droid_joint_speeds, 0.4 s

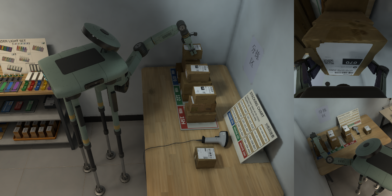R joints -38 100 64 62 91 90 4, 924 26 283, 40 -23 -89, 50 86 0, 110. Torso joints 586. Base. Camera -353 -1283 1438, 39 61 -69, 84 -54 -1

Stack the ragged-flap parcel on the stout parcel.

[0.00, -0.03, -0.02, 0.02, 0.04, 0.01, -0.01, 0.12, 0.000, 0.000, 0.000, 0.000]
